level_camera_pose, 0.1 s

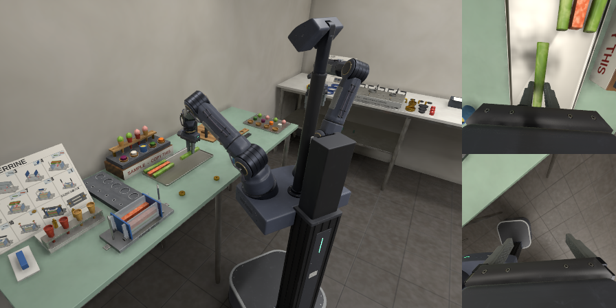R 502 574 1571, 0 100 0, 90 0 44, 110. L -208 822 1436, 0 100 0, -82 0 57, 20. Base. Camera 888, 2 50 86, 100 -3 0
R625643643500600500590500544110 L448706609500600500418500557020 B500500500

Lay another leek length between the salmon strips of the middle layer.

R626643643 L446699600500600500418500557000
